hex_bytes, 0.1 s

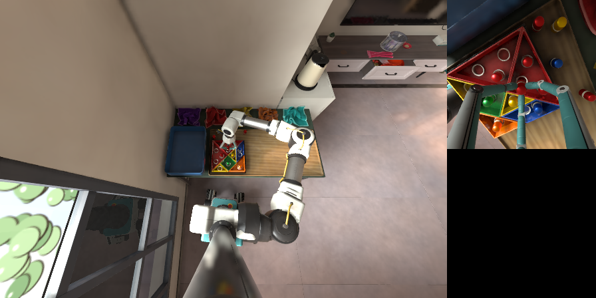R 32 1022 408, -1 100 -1, 86 1 50, 20, tips 0 -17 198, 14 8 199, -14 8 199. Base. Camera 1831, 0 93 36, 100 0 0

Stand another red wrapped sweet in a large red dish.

7FA8068517DF808801F82800800800800800800800800800800800800
